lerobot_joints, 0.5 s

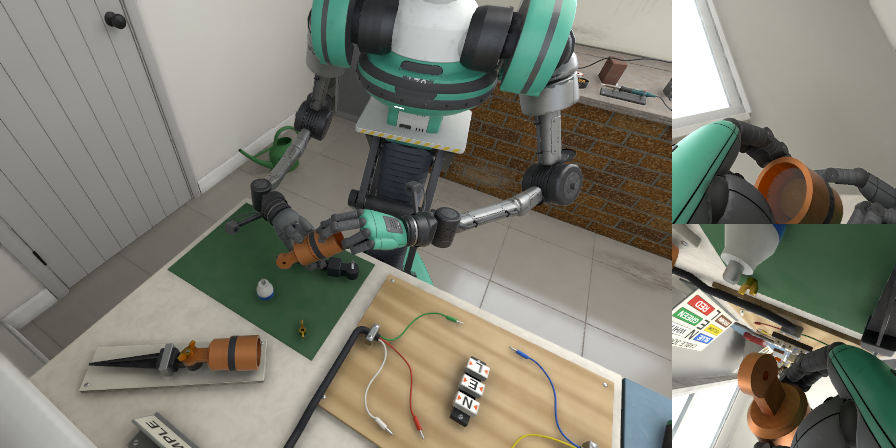R joints -8 13 2 102 100 -57 104, 462 -111 953, 53 63 57, 16 58 -80, 44, tips 19 18 124, 23 75 125, 6 78 125, -10 43 56, -22 42 51. L joints 14 29 -41 108 113 -14 -69, 443 -70 981, 33 -79 -52, -44 35 -82, 51, tips 15 -12 125, 25 -78 125, 6 -78 125, -10 -43 56, -22 -42 51. Torso joints 314. Base. Camera 857 70 1481, -66 -21 -72, -33 94 3
{"right_j1.pos": -7.9, "right_j2.pos": 12.9, "right_j3.pos": 1.5, "right_j4.pos": 102.4, "right_j5.pos": 100.2, "right_j6.pos": -57.2, "right_j7.pos": 104.3, "right_grip.pos": 45, "right_thumb_x.pos": 19.2, "right_thumb_y.pos": 17.7, "right_thumb_z.pos": 124.1, "right_index_x.pos": 23.3, "right_index_y.pos": 75.2, "right_index_z.pos": 125.2, "right_middle_x.pos": 6.1, "right_middle_y.pos": 77.6, "right_middle_z.pos": 124.7, "right_ring_x.pos": -10.1, "right_ring_y.pos": 43.1, "right_ring_z.pos": 55.9, "right_little_x.pos": -21.8, "right_little_y.pos": 41.5, "right_little_z.pos": 51.3, "left_j1.pos": 14.3, "left_j2.pos": 29.2, "left_j3.pos": -40.5, "left_j4.pos": 108.5, "left_j5.pos": 112.9, "left_j6.pos": -13.7, "left_j7.pos": -68.9, "left_grip.pos": 53, "left_thumb_x.pos": 15.0, "left_thumb_y.pos": -11.9, "left_thumb_z.pos": 124.5, "left_index_x.pos": 24.6, "left_index_y.pos": -78.4, "left_index_z.pos": 125.2, "left_middle_x.pos": 5.9, "left_middle_y.pos": -77.9, "left_middle_z.pos": 125.0, "left_ring_x.pos": -10.1, "left_ring_y.pos": -43.3, "left_ring_z.pos": 55.6, "left_little_x.pos": -21.9, "left_little_y.pos": -41.6, "left_little_z.pos": 51.0, "t1.pos": 314.2, "forward.pos": 0.0, "left.pos": 0.0, "turn_left.pos": 0.0}

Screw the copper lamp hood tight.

{"right_j1.pos": -2.5, "right_j2.pos": 23.3, "right_j3.pos": -2.1, "right_j4.pos": 104.0, "right_j5.pos": 95.5, "right_j6.pos": -63.2, "right_j7.pos": 124.1, "right_grip.pos": 30, "right_thumb_x.pos": 19.9, "right_thumb_y.pos": 59.7, "right_thumb_z.pos": 108.1, "right_index_x.pos": 21.3, "right_index_y.pos": 53.0, "right_index_z.pos": 119.2, "right_middle_x.pos": 6.0, "right_middle_y.pos": 55.7, "right_middle_z.pos": 117.7, "right_ring_x.pos": -10.4, "right_ring_y.pos": 42.6, "right_ring_z.pos": 56.0, "right_little_x.pos": -21.3, "right_little_y.pos": 41.1, "right_little_z.pos": 51.7, "left_j1.pos": 24.5, "left_j2.pos": 24.8, "left_j3.pos": -37.1, "left_j4.pos": 97.1, "left_j5.pos": 114.1, "left_j6.pos": -46.7, "left_j7.pos": -101.3, "left_grip.pos": 38, "left_thumb_x.pos": 21.0, "left_thumb_y.pos": -56.9, "left_thumb_z.pos": 110.5, "left_index_x.pos": 22.0, "left_index_y.pos": -54.0, "left_index_z.pos": 119.4, "left_middle_x.pos": 5.3, "left_middle_y.pos": -55.4, "left_middle_z.pos": 117.0, "left_ring_x.pos": -10.3, "left_ring_y.pos": -43.6, "left_ring_z.pos": 55.3, "left_little_x.pos": -21.1, "left_little_y.pos": -40.7, "left_little_z.pos": 51.8, "t1.pos": 314.4, "forward.pos": 0.0, "left.pos": 0.0, "turn_left.pos": 0.0}
